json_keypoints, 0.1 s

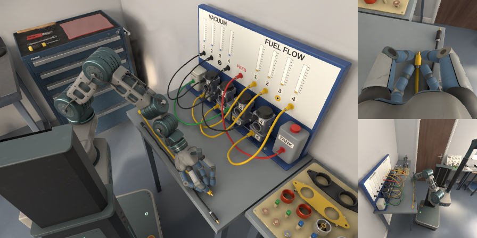R -176 -443 34, -62 -36 -69, 7 86 -51, 28, tips 0 -23 158, 23 0 157, 0 24 157, -24 0 157. Base. Camera -591 -283 800, 70 -14 -70, -26 -96 -7
{"arm": {"points": [-100.8, -400.3, 117.4, -177.4, -464.0, 46.4, -174.1, -422.6, 22.0], "thumb": [0.0, -23.1, 158.0], "index": [23.4, 0.0, 157.3], "middle": [0.0, 24.0, 157.3], "ring": [-23.9, 0.0, 157.1]}, "base": [0.0, 0.0, 0.000]}

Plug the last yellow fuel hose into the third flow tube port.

{"arm": {"points": [-98.9, -397.9, 105.0, -175.4, -461.7, 33.9, -172.0, -419.9, 9.3], "index": [23.1, 0.0, 157.0], "middle": [0.0, 23.8, 157.4], "ring": [-23.5, 0.0, 157.1]}}
